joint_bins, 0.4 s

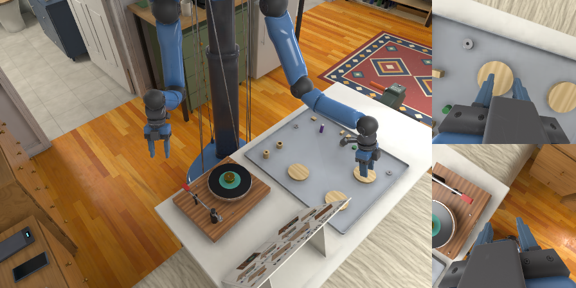R joints 6 10 121 0 -108 0, 525 -259 194, 38 -4 -92, -10 -100 0, 50. L joints 37 28 70 -3 -81 9, 543 577 61, 20 21 -96, 72 -69 0, 40. Torso joints 727. Base. Camera 1333 21 1109, -68 -5 -73, 0 100 -6

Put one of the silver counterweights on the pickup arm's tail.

128 128 128 128 128 128 136 155 154 78 137 161 99 110 128 128 128 128
